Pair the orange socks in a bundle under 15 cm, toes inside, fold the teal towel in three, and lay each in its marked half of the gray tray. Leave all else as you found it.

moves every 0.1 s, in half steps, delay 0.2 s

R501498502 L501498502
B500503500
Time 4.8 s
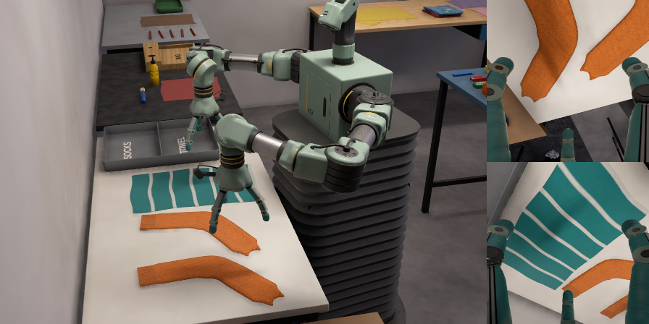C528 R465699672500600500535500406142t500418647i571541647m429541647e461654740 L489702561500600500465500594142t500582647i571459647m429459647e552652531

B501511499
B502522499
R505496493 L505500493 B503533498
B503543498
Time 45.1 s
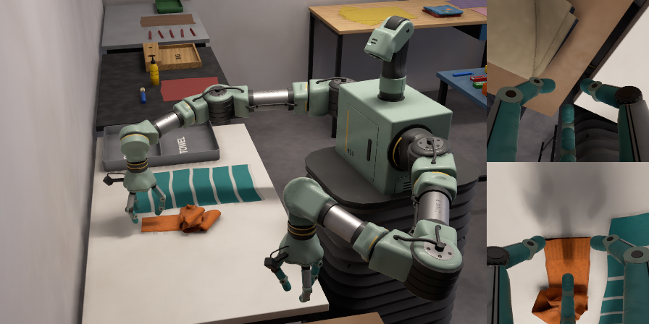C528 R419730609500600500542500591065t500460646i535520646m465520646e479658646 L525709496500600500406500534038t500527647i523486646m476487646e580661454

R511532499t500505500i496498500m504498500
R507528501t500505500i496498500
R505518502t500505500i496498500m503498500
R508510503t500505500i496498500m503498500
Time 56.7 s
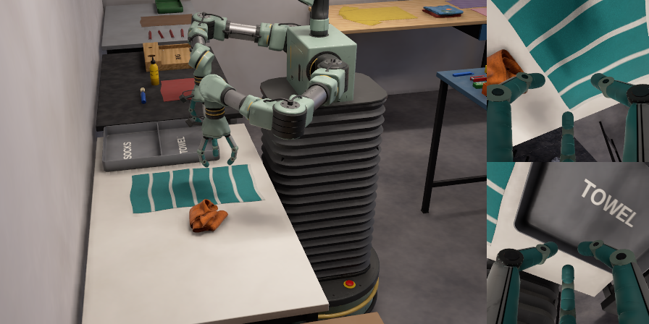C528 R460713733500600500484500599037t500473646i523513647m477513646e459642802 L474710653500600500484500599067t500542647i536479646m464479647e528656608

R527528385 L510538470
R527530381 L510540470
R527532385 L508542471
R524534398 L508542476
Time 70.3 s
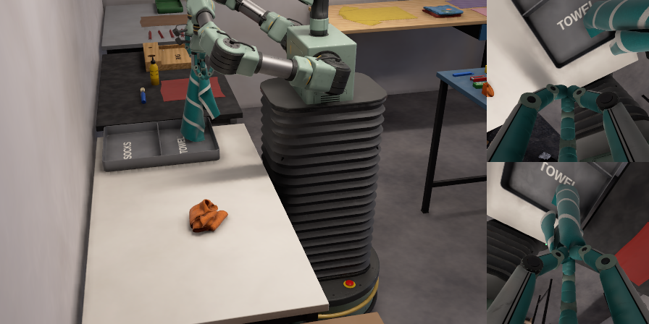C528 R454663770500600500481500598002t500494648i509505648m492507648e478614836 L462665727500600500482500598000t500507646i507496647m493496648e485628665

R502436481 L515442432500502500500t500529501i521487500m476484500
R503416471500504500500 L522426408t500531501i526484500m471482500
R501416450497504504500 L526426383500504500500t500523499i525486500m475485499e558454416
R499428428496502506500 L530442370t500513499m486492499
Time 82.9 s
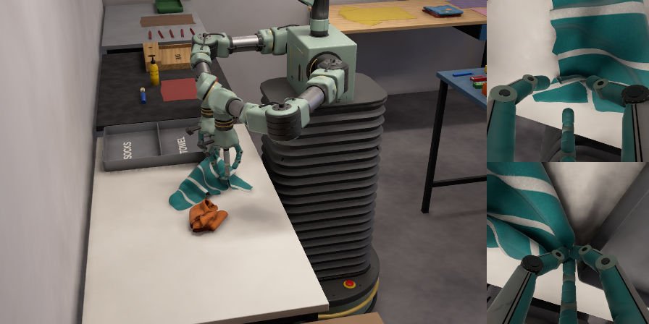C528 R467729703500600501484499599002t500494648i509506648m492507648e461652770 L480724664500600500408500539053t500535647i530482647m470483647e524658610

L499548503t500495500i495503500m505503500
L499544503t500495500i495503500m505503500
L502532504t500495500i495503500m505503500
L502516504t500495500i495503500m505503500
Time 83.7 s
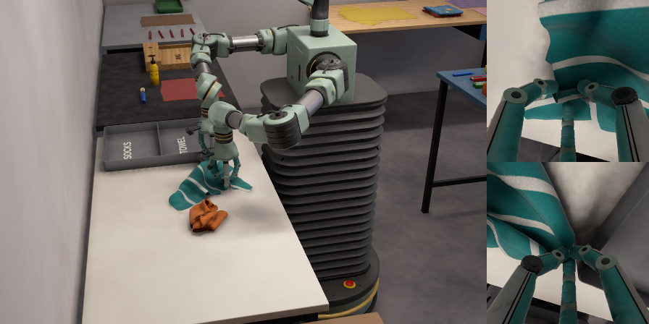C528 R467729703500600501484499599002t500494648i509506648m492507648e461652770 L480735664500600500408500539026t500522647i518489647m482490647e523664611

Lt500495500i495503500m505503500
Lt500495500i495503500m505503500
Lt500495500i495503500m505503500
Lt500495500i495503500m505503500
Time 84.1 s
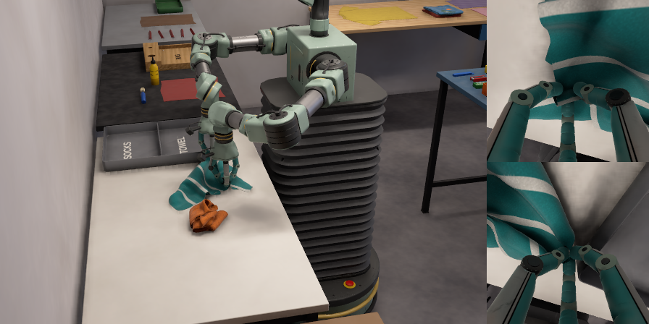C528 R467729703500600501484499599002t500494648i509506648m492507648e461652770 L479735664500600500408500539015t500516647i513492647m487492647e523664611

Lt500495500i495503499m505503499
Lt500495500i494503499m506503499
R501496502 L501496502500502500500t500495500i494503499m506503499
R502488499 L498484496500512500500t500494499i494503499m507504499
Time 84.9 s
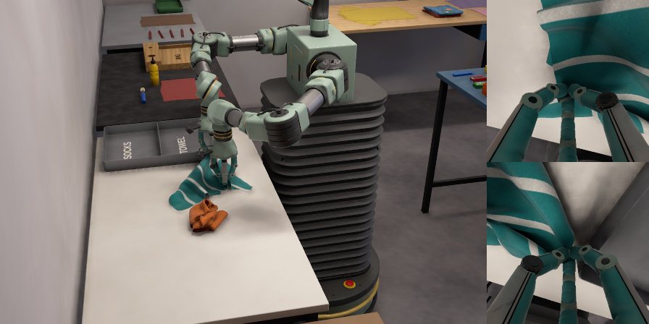C528 R467727702500600501484499599002t500494648i509506648m492507648e461651770 L479732663500600500411500547003t500509649i508496649m490495649e524663610

R504446491 L483424471500554500500t500474483i468519473m534520473
R504452491 L486434473500548500500
R504462494 L490446480498540501500
R504474498 L495466489498524501500m533518473
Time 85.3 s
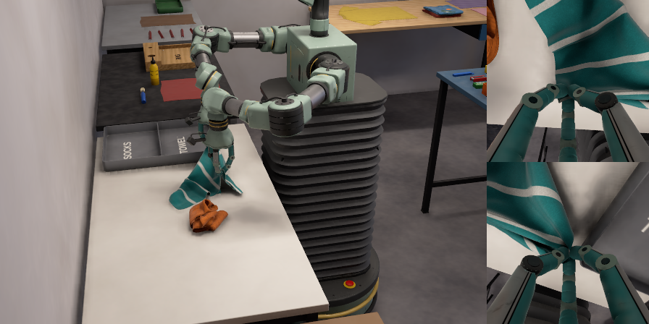C528 R467718700500600500484499599002t500494648i509506648m492507648e462645769 L476719657500600500431500573001t500508648i507496649m491496649e526654609

hold
hold
hold
hold
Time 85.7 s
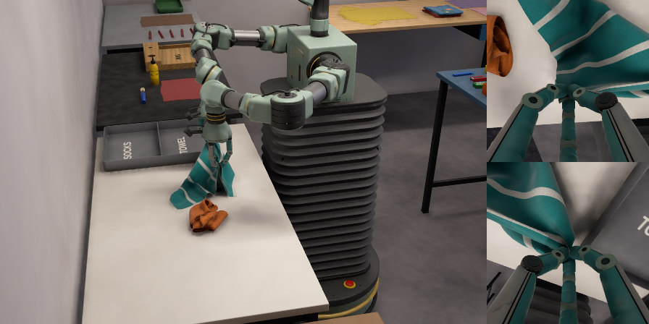C528 R467714699500600500483500599002t500494648i509505648m492507648e463642768 L474714655500600500442500582001t500508648i507496649m491496649e527650608

hold
hold
hold
hold
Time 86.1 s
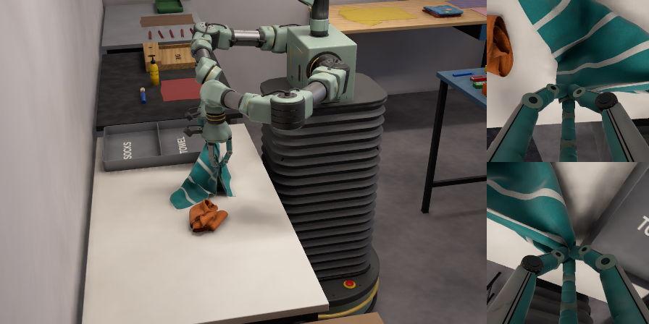C528 R467714699500600500483500599002t500494648i509505648m492507648e463642768 L474714655500600500442500581001t500508648i507496649m491496649e527650608

hold
hold
hold
hold
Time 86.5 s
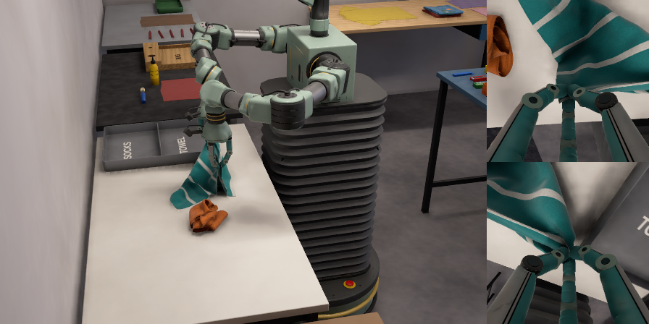C528 R467714699500600500484500599002t500494648i509505648m492507648e463642768 L474714655500600500442500581001t500508648i507496649m491496649e527650608

hold
hold
hold
hold
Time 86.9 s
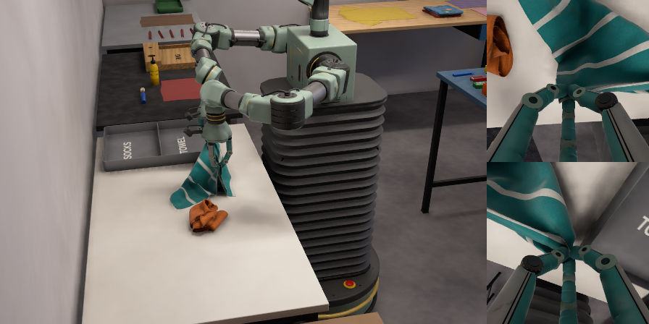C528 R467714699500600500484500599002t500494648i509505648m492507648e463642768 L474714655500600500442500581001t500508648i507496649m491496649e527650608

hold
hold
hold
hold
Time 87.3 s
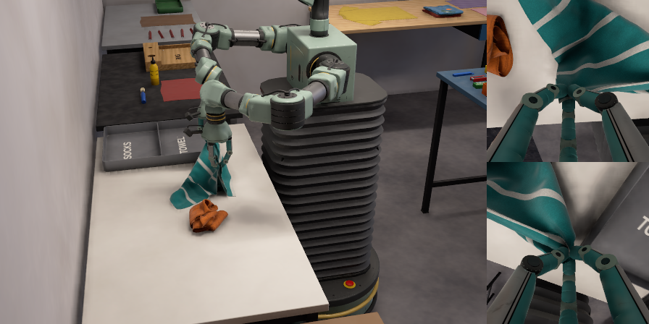C528 R467714699500600500484500599002t500494648i509505648m492507648e463642768 L474714655500600500442500581001t500508648i507496649m491496649e527650608

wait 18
R501496502 L501494502
R499482503 L500480500500502500500
R496462502 L498460501500504500500
R495430503 L496428500500506500500
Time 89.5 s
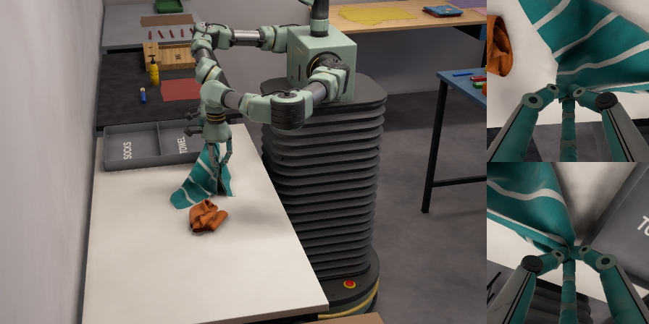C528 R467714699500600500484500599002t500494648i509505648m492507648e463642768 L474714655500600500442500581001t500508648i507496649m491496649e527650608

R492406502 L494402501499508498500
R490388503 L491382500499508498500
R490382503 L492376502500508500500
R494378505 L495374503500506500500
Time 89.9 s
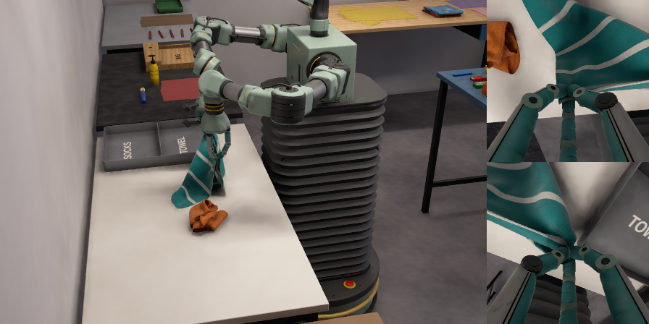C528 R466704699500600500484500599002t500494648i509505648m492507648e464635769 L473704655500600500445500583001t500508648i507496649m491496649e527644609

R498374505499500498500 L497374504
R501374506 L498372505
R501374511 L501374511
R498386528 L500384527
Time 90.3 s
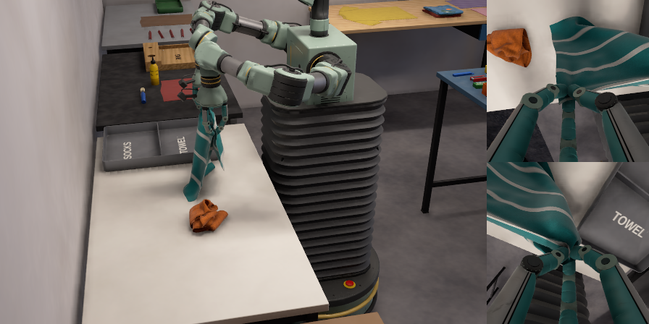C528 R464683699500600500484500599002t500494648i509505648m492507648e468621770 L472682655500600501448499585001t500508648i507496649m491496649e527632612

R495400547e519450533 L497400547
R492426576 L493424573
R488448599 L487448597
R485472616 L487474615
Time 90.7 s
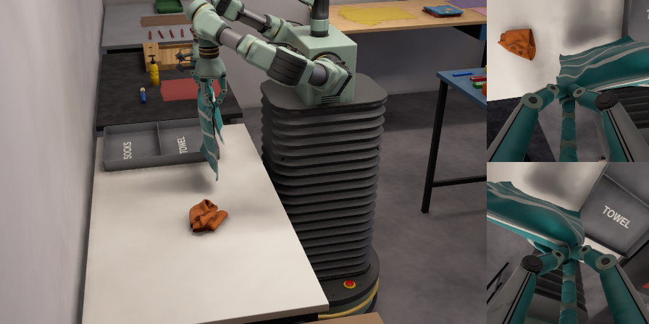C528 R464660704500600500484500599002t500494648i509505648m492507648e474607776 L471659660500600501448499585001t500508648i507496649m491496649e524617620

R484490623500498500500 L484490623498498501500
R483498625 L486500626
R484502627 L486502626500498500500
R484502627 L487504628
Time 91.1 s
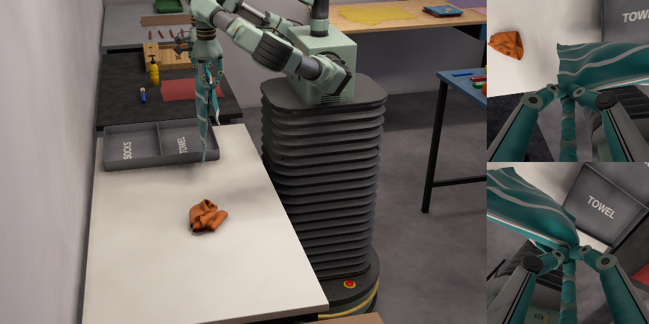C528 R461656721500600499483501599002t500494648i509505648m492507648e473605791 L469654677500600500448500585001t500508648i507496649m491496649e516613628

R484502627502498499500 L487504628
R483504625 L486506626501498502500
R485506620 L486510622
R488516607 L489520607
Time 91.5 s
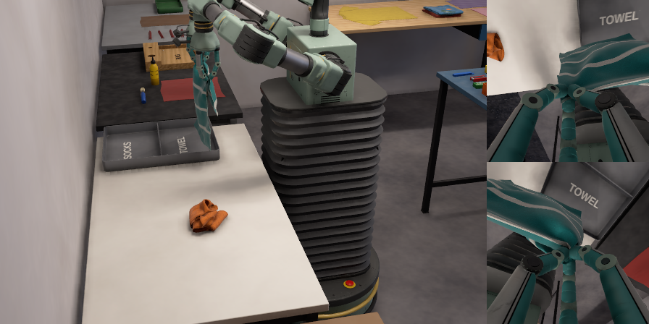C528 R458656744500600499482501598002t500494648i509505648m492507648e473606812 L466655700500600500447501585001t500508648i507496649m491496649e503612643

R490526590 L490530590
R493530564 L494532564
R496524540 L497526542
R500512518 L500516518
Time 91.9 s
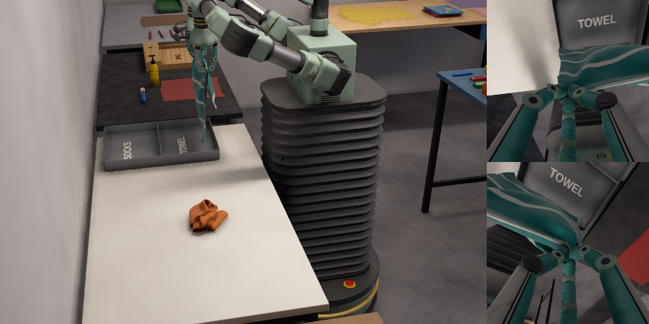C528 R455659764500600499482501598002t500494648i509505648m492507648e477610830 L463658720500600499446500584001t500508648i507496649m491496649e494613658

R503504505
hold
hold
L502498499
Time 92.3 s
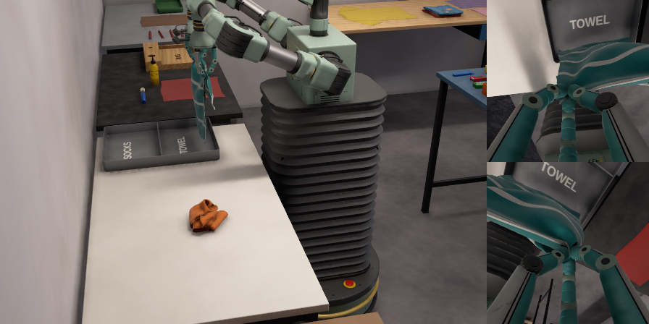C528 R454663769500600500482501598002t500494648i509505648m492507648e478612835 L462661726500600500446500584001t500508648i507496649m491496649e492615663

hold
hold
hold
hold
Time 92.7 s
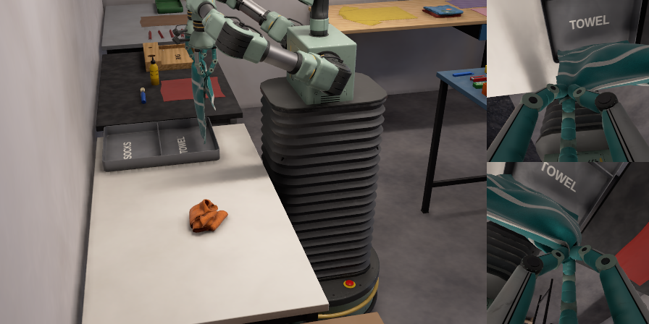C528 R454663770500600500482500598002t500494648i509505648m492507648e478612835 L462661726500600500446500584001t500508648i507496649m491496649e491615663

hold
hold
hold
hold
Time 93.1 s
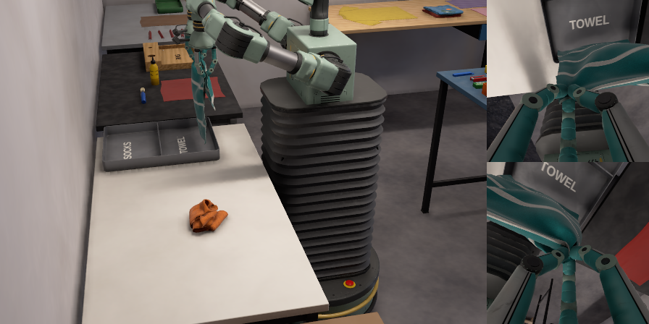C528 R454663770500600500482500598002t500494648i509505648m492507648e478612835 L462662726500600500446500584001t500508648i507496649m491496649e491615663

hold
hold
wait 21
R504506500 L505508497
R507518501 L508522498
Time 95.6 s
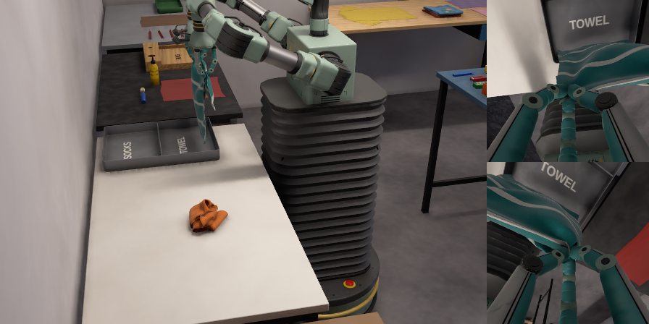C528 R454663769500600500482500598002t500494648i509505648m492507648e478612835 L462662726500600500446500584001t500508648i507496649m491496649e491615663

R509538500 L509542500
R512552501 L509556500
R506560499 L505564497
R496562497 L495566496
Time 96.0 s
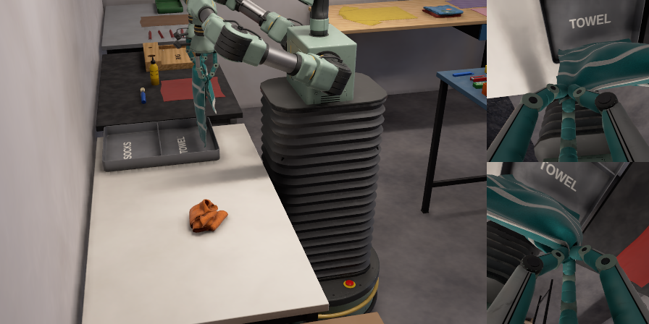C528 R455667770500600500482500598002t500494648i509505648m492507648e478614836 L463667726500600500446500584001t500508648i507496649m491496649e491618662

R475558495 L476562492e481552498
R455556491 L456556489
R440552488 L442554487
R432550485 L434550485500500500500
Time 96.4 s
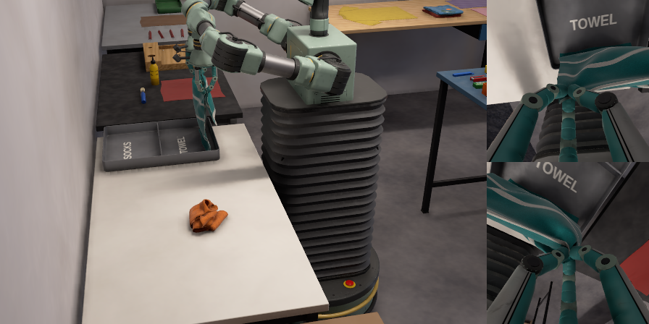C528 R452679769501600500482500598002t500494648i509505648m492507648e475621836 L460678725500600500446500584001t500508648i507496649m491496649e488626661

R429548485 L431550484
R429548485 L428548483
R429546485 L428546483
R427546485 L428544483
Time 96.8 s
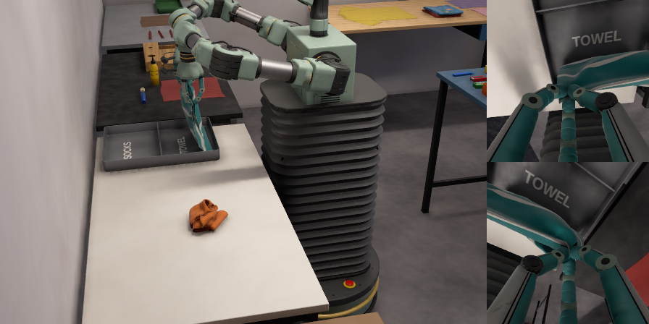C528 R440688767501600500482500598002t500494648i509505648m492507648e470626832 L448688723500600500446500584001t500508648i507496649m491496649e485632662

R426544486 L426544484
R427542485 L428542483
R438536489 L439536486
R453530491 L453530488
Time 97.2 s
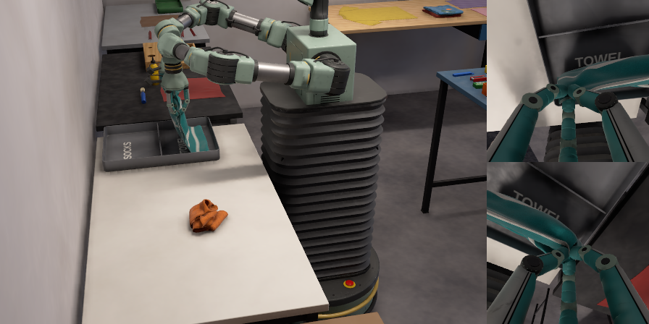C528 R426697764501600500482500598002t500494648i509505648m492507648e465632824 L435697720501600500446500584001t500508648i507496649m491496649e482638667

R474528493 L473530491
R492534497 L493534495
R510544502 L511544499
R522556504 L523554502
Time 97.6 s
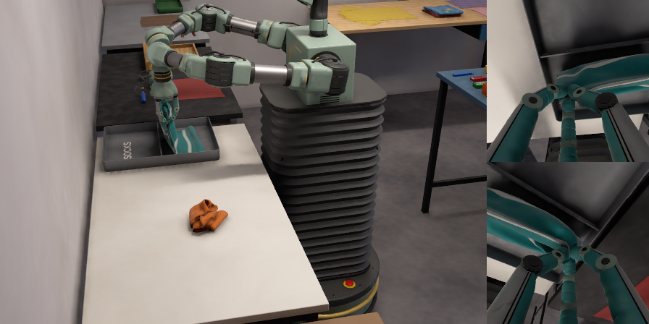C528 R418703763501600500482500598002t500494648i509505648m492507648e462636818 L427704719501600500446500584001t500508648i507496649m491496649e480642672

R539560507 L539562505
R552560509501500502500 L553562507
R566556511 L565556509
R572552513 L573550510e506544468
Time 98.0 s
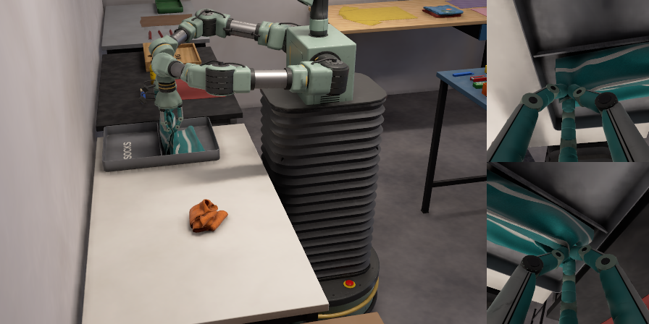C528 R422714764500600500482500598002t500494648i509505648m492507648e462642820 L431714720500600500446500584001t500508648i507496649m491496649e480648670

R576546513 L576546513e509544473
R576544513 L576546513
R574542514 L573542512
R570538514 L571538511
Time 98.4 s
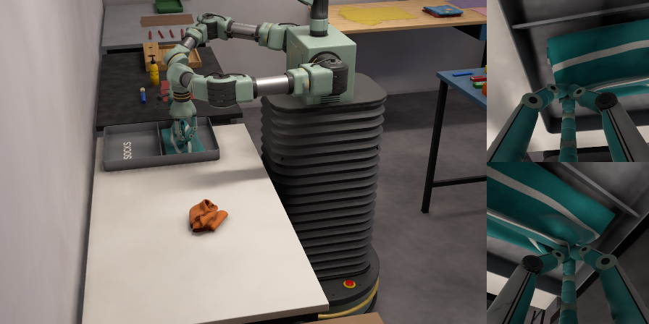C528 R435724766500600500482500598002t500494648i509505648m492507648e463647827 L443723722500600500446500584001t500508648i507496649m491496649e481656664

R562536511 L563536508
R554534508 L553536507
R537530506 L536530504
R522522504 L523524502
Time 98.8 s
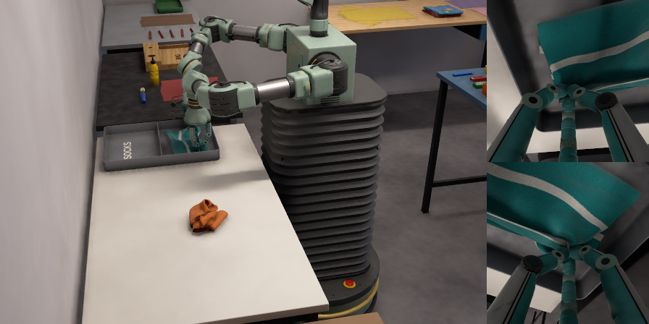C528 R447731768500600500482500598002t500494648i509505648m492507648e465652833 L455731724500600500446500584001t500508648i507496649m491496649e483661660

R510514502
L506506499
hold
hold
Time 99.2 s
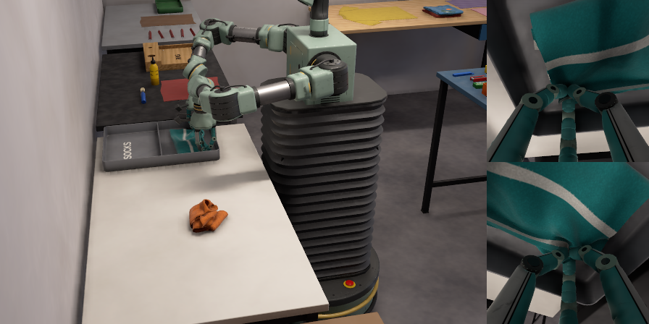C528 R450735769500600500482500598002t500494648i509505648m492507648e466655834 L458735725500600500446500584001t500508648i507495649m491496649e483665660

R497488499 L498490496
R492476497 L491478496
R482456496 L481458494
R472442494 L474442493
R465432493 L464430491
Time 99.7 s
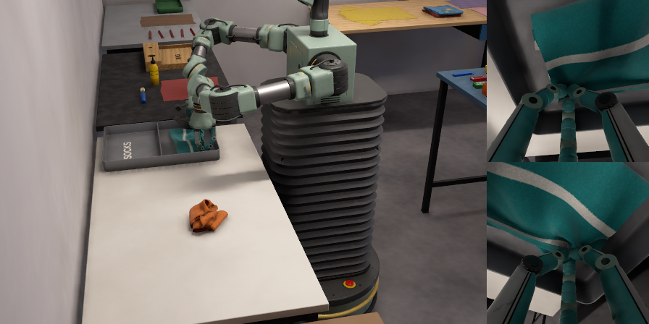C528 R450734769500600500482500598002t500494648i509505648m492507648e466654834 L458734725500600500446500584001t500508648i507496649m491496649e483664660

R457428491 L457428491
R447428489 L449428488
R440430488 L442432487
R435434486 L436434485
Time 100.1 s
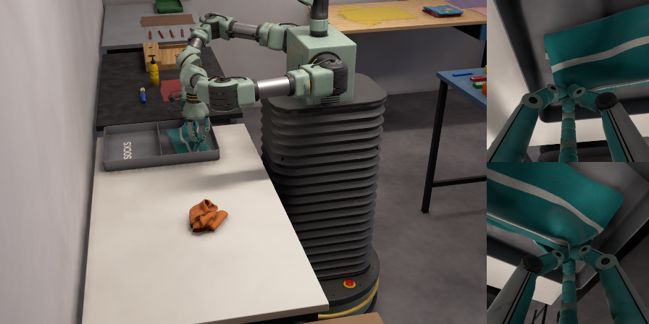C528 R443723768500600500482500598002t500494648i509505648m492507648e465648833 L451723724500600500446500584001t500508648i507496649m491496649e482656661

R432438485 L434438485
R429444485 L429444485
R427448485 L426448484
R429456485 L428456483
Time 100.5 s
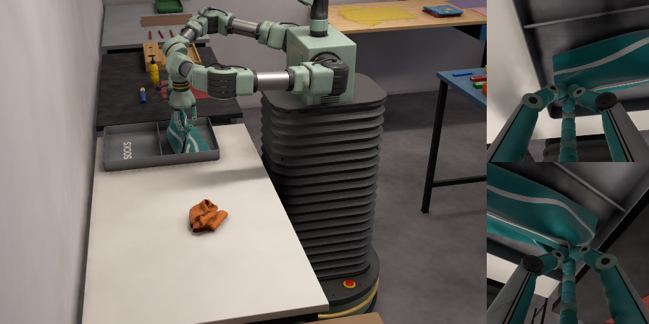C528 R431712765500600500482500598002t500494648i509505648m492507648e464641827 L440711721500600500446500584001t500508648i507496649m491496649e481648664

R433462487 L434462485
R448474491 L448474486
R465482493 L466482490
R482490496 L484490495
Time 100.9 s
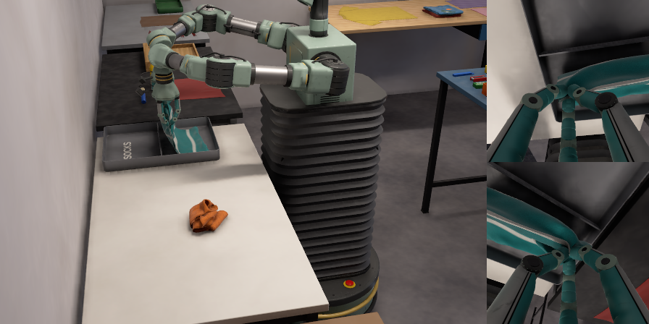C528 R418704763500600500482500598002t500494648i509505648m492507648e462637818 L426704719500600500446500584001t500508648i507496649m491496649e480643673

hold
hold
hold
hold
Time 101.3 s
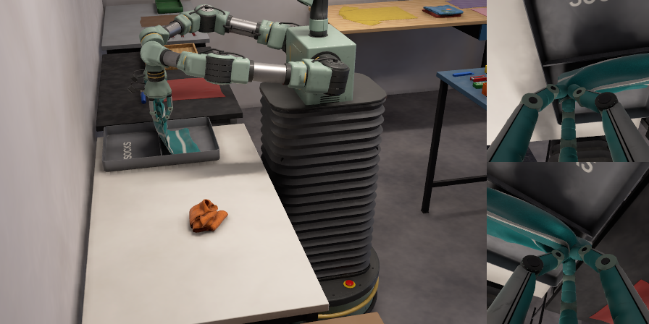C528 R413702762500600500482500598002t500494648i509505648m492507648e461636814 L421702718500600500446500584001t500508648i507496649m491496649e480642677

hold
hold
hold
hold
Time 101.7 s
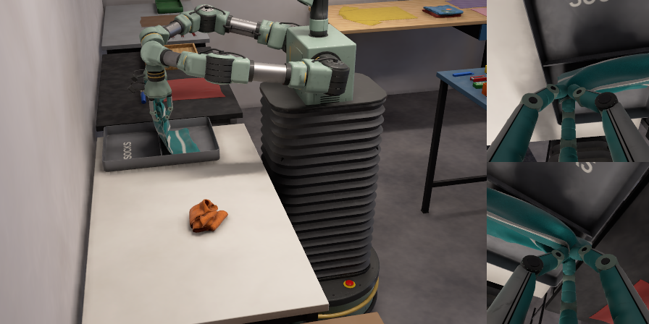C528 R413702762500600500482500598002t500494648i509505648m492507648e461636814 L421702718500600500446500584001t500508648i507496649m491496649e480642677

hold
hold
hold
hold
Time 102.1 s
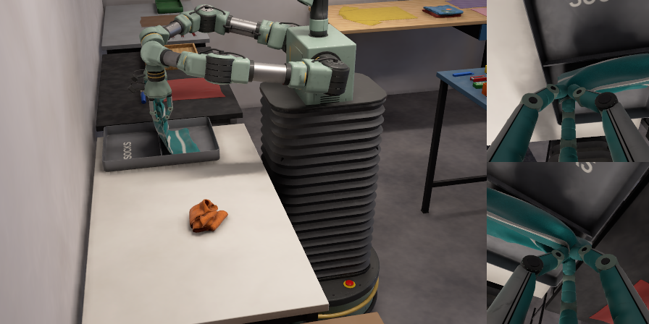C528 R413702762500600500482500598002t500494648i509505648m492507648e461636814 L421702718500600500446500584001t500508648i507496649m491496649e480642677

hold
hold
hold
hold
